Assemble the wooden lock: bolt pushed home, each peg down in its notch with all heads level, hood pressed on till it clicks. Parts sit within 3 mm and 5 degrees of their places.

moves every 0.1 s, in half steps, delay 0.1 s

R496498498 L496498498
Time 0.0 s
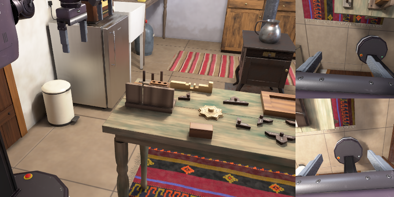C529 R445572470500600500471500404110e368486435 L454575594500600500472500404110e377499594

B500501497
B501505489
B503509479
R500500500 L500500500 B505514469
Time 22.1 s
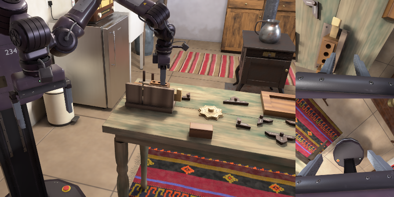C529 R442595390500600500422500437110e360508402 L520624511500600500501500400044e454532543

B526473528
B518481520
B510489511
hold
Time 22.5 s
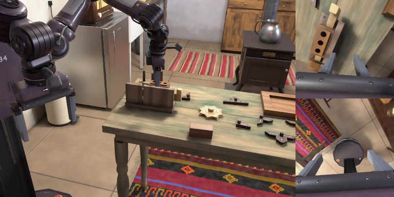C529 R447595381500600500427500431110e363508390 L515624508500600500508500400044e447532536

hold
hold
hold
hold
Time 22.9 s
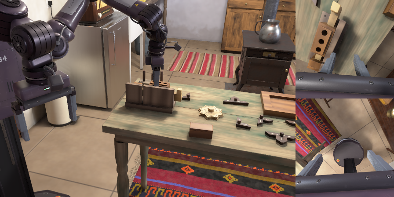C529 R447594382500600500428500431110e363508390 L515625509500600500509500400044e447532536

hold
hold
hold
hold
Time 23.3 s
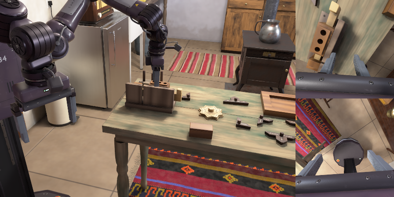C529 R446595381500600500428500431110e363508389 L515625508500600500508500400044e447532536

hold
L501502520500504500490
L504504544500508500500
L507508573500512500500
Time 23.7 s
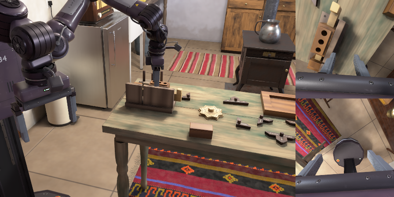C529 R447595381500600500428500431110e363508389 L515625511500600500506500400044e446532536

L513512595500514500500
L517516605500516500500
L516516608502518499500
L514514607502518499500
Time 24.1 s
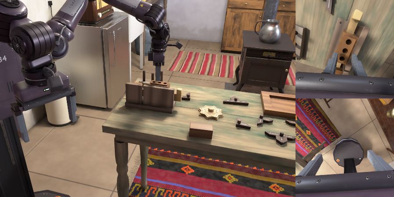C529 R446595381500600500428500431110e363508389 L519628532500600500495500400034e447532536

L514514607502518499500
L515514606502518499500
L515514606500518500500
L514514602500516500500
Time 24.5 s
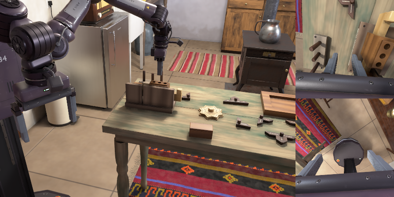C529 R446595381500600500428500431110e363508389 L522632556500600500481500402034e453536535

L513514592502514499500
L508522564502510499500
L502532536502506499500
L499540514
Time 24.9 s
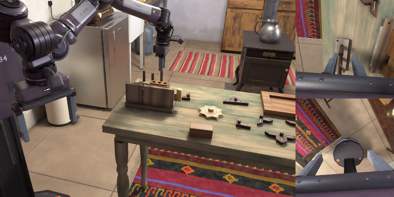C529 R447595381500600500428500431110e363508389 L525637573500600499472499404034e459543536

L498540504
L499524498
L497506500
hold
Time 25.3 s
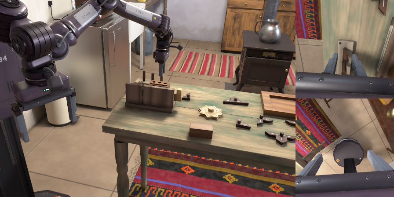C529 R447595381500600500428500431110e363508389 L525644574500600500471500404034e460546537

hold
L497498500500500500466
hold
hold
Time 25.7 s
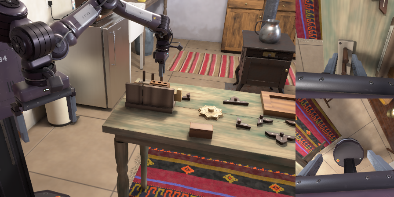C529 R446595381500600500428500431110e363508389 L525644574500600500471500404034e460546537

hold
hold
hold
L497494500
